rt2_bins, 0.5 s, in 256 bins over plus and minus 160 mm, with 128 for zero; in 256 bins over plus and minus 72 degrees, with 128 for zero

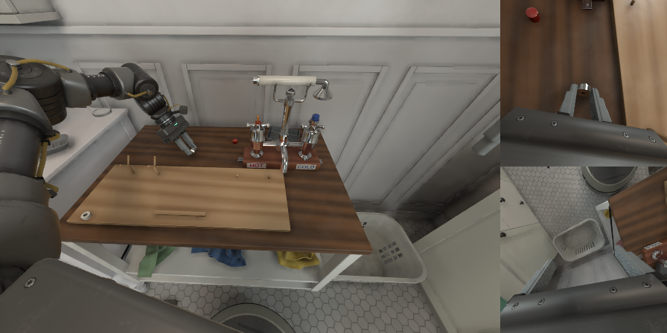R 472 -360 272, 0 0 -100, 0 100 0, 110. L 585 395 28, -1 -51 -86, -100 3 0, 25. Base. Head 16 44. Camera 129 23 459, 69 20 -70, 28 -96 0

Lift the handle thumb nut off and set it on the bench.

0 128 128 128 128 128 128 0 128 127 128 164 126 128 232 128 128 128 128 128
